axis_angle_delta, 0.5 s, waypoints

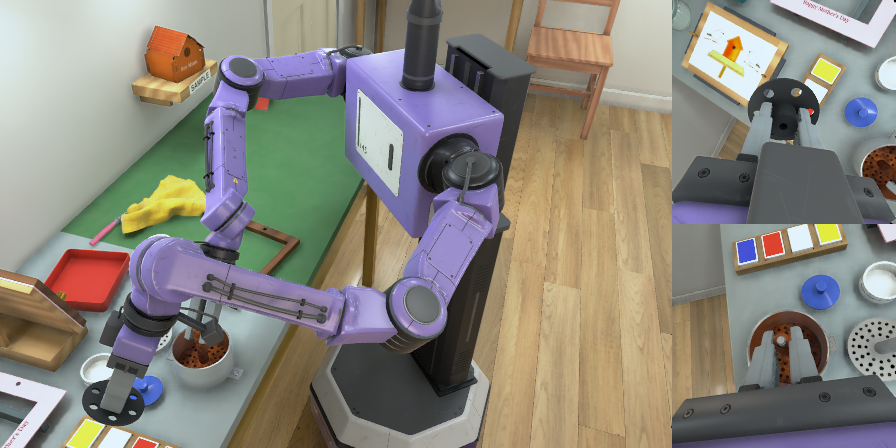R 563 204 85, 46 47 -75, 72 -69 0, 17. L 697 351 182, 49 8 -87, -34 -90 -28, 29. Base. Camera 621 914 877, -31 -71 -63, -92 40 1

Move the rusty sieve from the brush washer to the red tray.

right position: 0.1 -0.1 4.0; gripper: 0.0
left position: 0.0 0.0 0.0; gripper: 0.0
base: 0.0 0.0 0.0
